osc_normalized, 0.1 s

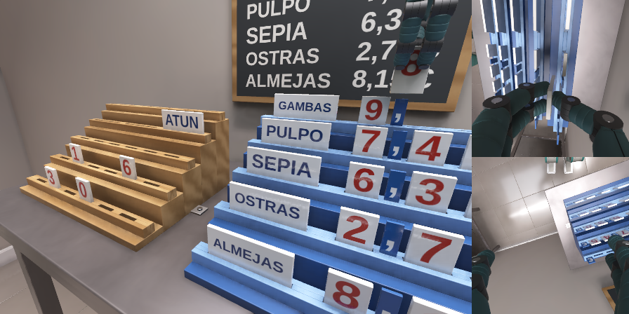R 422 -121 417, 0 0 -100, 0 100 0, 126, tips 0 -75 146, 12 74 147, -12 74 147. L 535 125 251, -7 -1 -100, 96 26 -7, 0, tips 0 8 144, 12 -7 146, -12 -7 146. Base. Head 45 19. Camera 174 66 223, 67 67 -32, 71 -71 0

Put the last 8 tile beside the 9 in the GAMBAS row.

[0.000, 0.000, 0.000, 0.000, 0.000, 0.000, -1.00, 0.000, 0.000, 0.000, 0.000, 0.000, 0.000, 0.000, 0.000, 0.000, 0.042, -0.054, 0.007, 0.000, 0.000, 0.000, 1.00, 0.000, 0.000, 0.000, 0.000, 0.000, 0.000, 0.000, 0.000, 0.000, 0.000, 0.000, 0.000, 0.000, 0.000]
